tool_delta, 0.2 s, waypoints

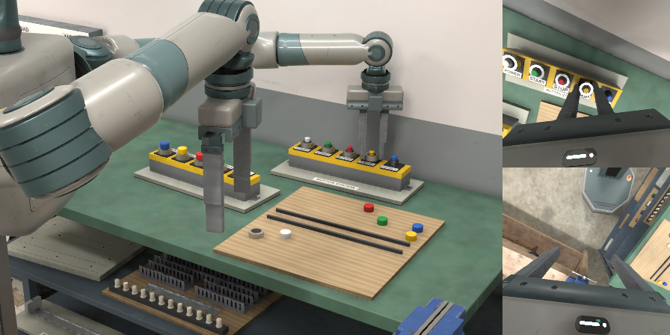R -34 509 1100, 0 100 0, 25 0 97, 128. L 288 741 1884, 0 100 0, 100 0 -7, 32. Base. Camera 820, 0 38 92, 100 0 0

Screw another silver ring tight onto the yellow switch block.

R500500500500500500500 L500500500500500500515 B500500500
